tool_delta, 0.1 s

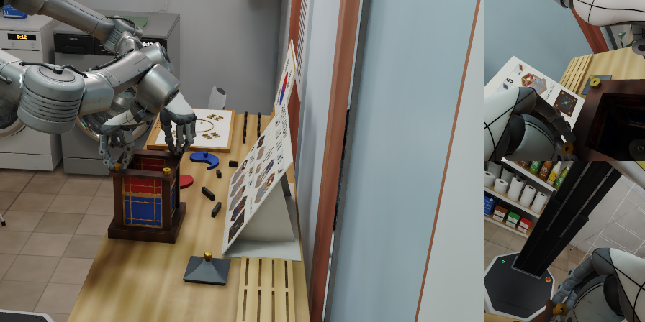R -271 646 1380, 1 100 -1, -94 1 35, 13, tips 16 36 134, 26 64 136, 7 65 136, -11 44 71. L -142 645 1490, 0 100 1, -71 0 70, 12, tips 16 -36 135, 25 -65 135, 7 -63 135, -11 -43 71. Base. Camera 842, 2 41 91, 100 -4 0

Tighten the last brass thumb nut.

R500500500499500549487t502519493i498491496m499489495r500500497 L500500500500500549488t502482493i499506497m499508496r500499497 B500500500
